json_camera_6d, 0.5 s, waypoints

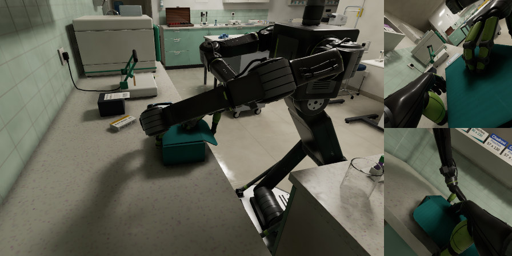R 28 13 791, -45 87 18, -73 -25 -64, 96, tips 17 -15 122, 21 107 124, 4 109 125, -13 107 121, -28 104 102. L -123 34 772, -13 66 74, 19 75 -64, 50, tips 14 -14 124, 21 -79 126, 4 -80 125, -13 -80 121, -27 -81 110. Base. Camera 464, 0 -87 -50
{"right": {"position": [0.028, 0.013, 0.791], "rotation": [0.512, 0.425, -0.747, -0.729, -0.245, -0.639], "gripper": 0.096, "thumb": [0.017, -0.015, 0.122], "index": [0.021, 0.107, 0.124], "middle": [0.004, 0.109, 0.125], "ring": [-0.013, 0.107, 0.121], "little": [-0.028, 0.104, 0.102]}, "left": {"position": [-0.123, 0.034, 0.772], "rotation": [0.974, -0.058, 0.218, 0.187, 0.748, -0.637], "gripper": 0.050, "thumb": [0.014, -0.014, 0.124], "index": [0.021, -0.079, 0.126], "middle": [0.004, -0.080, 0.125], "ring": [-0.013, -0.080, 0.121], "little": [-0.027, -0.081, 0.110]}, "base": [0.000, 0.000, 0.000]}

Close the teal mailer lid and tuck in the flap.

{"right": {"position": [-0.006, 0.007, 0.784], "rotation": [0.510, 0.425, -0.748, -0.694, -0.310, -0.650], "gripper": 0.092, "thumb": [0.015, -0.008, 0.124], "index": [0.021, 0.106, 0.124], "middle": [0.004, 0.106, 0.126], "ring": [-0.013, 0.107, 0.121], "little": [-0.028, 0.105, 0.102]}, "left": {"position": [-0.123, 0.034, 0.772], "rotation": [0.974, -0.058, 0.217, 0.186, 0.748, -0.637], "gripper": 0.050, "thumb": [0.015, -0.014, 0.124], "index": [0.021, -0.079, 0.125], "middle": [0.004, -0.080, 0.125], "ring": [-0.013, -0.080, 0.122], "little": [-0.027, -0.082, 0.110]}, "base": [0.000, 0.000, 0.000]}
